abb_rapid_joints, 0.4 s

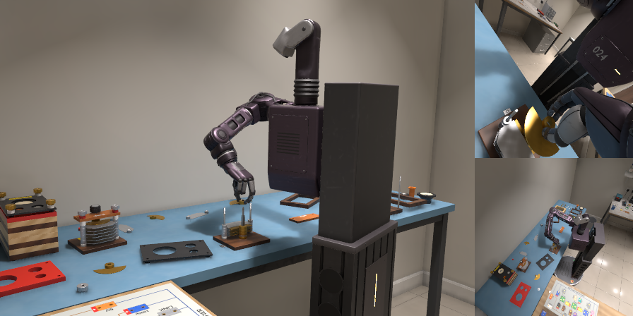R joints 103 20 -113 120 131 -70 -101, 267 -17 136, 0 0 -100, -100 -6 0, 18, tips 13 24 104, 20 54 105, 6 54 105, -8 34 49, -17 32 47. Torso joints 645. Base. Camera -533 985 455, 63 -76 -15, -77 -64 1
MoveAbsJ [102.7,19.9,-113.2,119.8,131.1,-70.1,-100.9], vmax, fine, tool0;
g_MoveTo 17.7;
Set_thumb [12.9,23.6,104.2];
Set_index [19.6,53.9,105.1];
Set_middle [5.6,53.9,105.5];
Set_ring [-7.9,33.6,49.4];
Set_little [-16.8,31.7,46.9];
Set_torso [645.3];
Set_base [0.0,0.0,0.0];

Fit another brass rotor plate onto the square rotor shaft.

MoveAbsJ [101.2,19.6,-114.1,119.5,129.4,-69.6,-101.3], vmax, fine, tool0;
g_MoveTo 3.3;
Set_thumb [13.7,34.3,101.2];
Set_index [18.8,48.8,103.7];
Set_middle [5.2,48.5,103.6];
Set_ring [-8.1,33.7,49.0];
Set_little [-16.2,31.6,47.2];
Set_base [0.1,0.0,0.0];
